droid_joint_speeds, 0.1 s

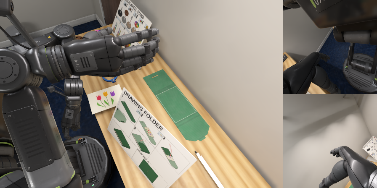R joints 118 46 -58 112 -134 91 -55, 487 -186 661, 82 52 -25, 57 -79 24, 96, tips 15 -12 123, 21 106 124, 4 106 125, -13 107 122, -28 104 102. L joints 88 22 -97 122 -75 56 148, 207 -31 122, -6 9 -99, 60 80 3, 96, tips 15 12 123, 24 -105 124, 6 -106 125, -10 -40 66, -21 -39 60. Torso joints 295. Base. Camera 385 -471 885, 22 50 -84, 90 -43 -2

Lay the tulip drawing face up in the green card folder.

[-0.02, 0.01, 0.00, 0.02, -0.01, 0.00, 0.01, 0.00, 0.000, 0.000, 0.000, 0.000, 0.000, 0.000, 0.000, 0.000, 0.000, 0.000, 0.000, 0.000, 0.000, 0.000, 0.000, 0.03, -0.23, -0.10, 0.06, -0.76, 0.80, 0.21, 0.00, 0.000, 0.000, 0.000, 0.000, 0.000, 0.000, 0.000, 0.000, 0.000, 0.000, 0.000, 0.000, 0.000, 0.000, 0.000, 0.006, 0.000, 0.000, 0.00]
